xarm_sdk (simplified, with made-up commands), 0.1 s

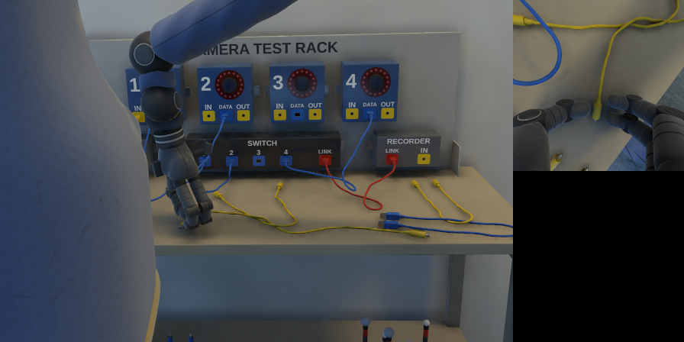R 685 -209 812, 5 -17 -98, -90 -43 3, 23, tips 0 -23 158, 15 22 160, -15 22 160. Camera -500 -284 1294, 95 -5 -30, -6 -100 -3
arm.set_servo_cartesian([685.2, -209.1, 812.4, 178.4, -9.9, -64.2])
arm.set_gripper_position(130)
arm.move_thumb(0.0, -23.5, 158.3)
arm.move_index(15.2, 22.5, 159.8)
arm.move_middle(-15.2, 22.1, 159.8)

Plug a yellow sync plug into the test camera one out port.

arm.set_servo_cartesian([684.9, -209.3, 812.4, 178.2, -10.5, -64.3])
arm.move_thumb(0.0, -23.4, 158.4)
arm.move_index(15.2, 22.9, 159.8)
arm.move_middle(-15.2, 22.0, 159.9)
